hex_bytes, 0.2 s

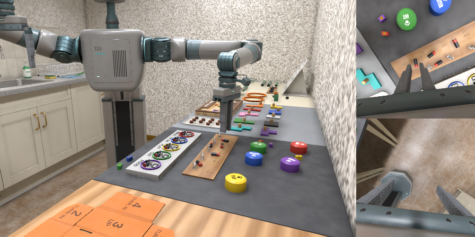R -600 71 975, 0 100 0, -100 0 0, 128. L 187 324 997, 0 100 0, -66 0 -75, 24. Base. Camera 387, 0 27 96, 100 0 0

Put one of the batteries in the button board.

8008008008008008000008038008AE800800800D08800800800
